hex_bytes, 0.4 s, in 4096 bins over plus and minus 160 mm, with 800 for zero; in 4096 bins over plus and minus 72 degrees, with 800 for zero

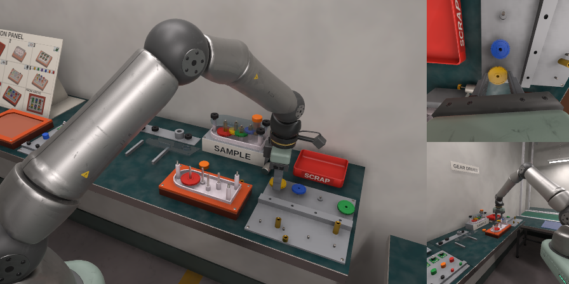R 177 576 715, 0 100 0, -27 0 -96, 42. Base. Camera 601, 0 54 84, 100 0 0

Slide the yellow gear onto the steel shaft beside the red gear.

7F280270D800800800B5F800800800
